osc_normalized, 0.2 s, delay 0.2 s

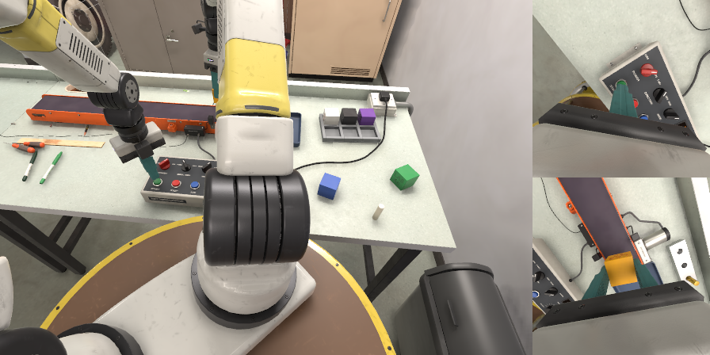R 648 -446 157, 6 4 -100, 51 -86 -1, 49. L 512 -123 92, 0 0 -100, 0 -100 0, 0. Camera -75 -51 677, 50 -40 -77, -63 -78 0

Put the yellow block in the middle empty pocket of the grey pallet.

[-0.201, -0.201, 0.004, -0.003, -0.001, -0.199, 0.27, 0.000, -0.001, 0.000, 0.000, 0.000, 0.000, 1.00]
